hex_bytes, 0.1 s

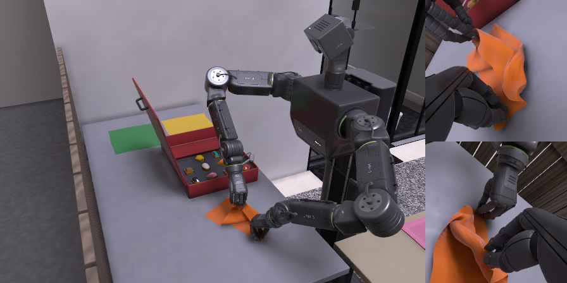R 90 873 1040, 1 100 -1, 21 -1 -98, 0, tips 13 32 105, 19 43 106, 3 40 105, -11 38 102, -23 39 92. L 154 937 940, -1 100 1, 77 1 -64, 0, tips 12 -34 105, 18 -40 105, 3 -43 106, -11 -38 103, -23 -40 92. Base. Camera 951, -1 51 86, 100 2 0

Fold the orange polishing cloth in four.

800800800800800800FFF800800800800800800800800800800800800800800800800800800800800800FE1800800800800800800800800800800800800800800800800800800
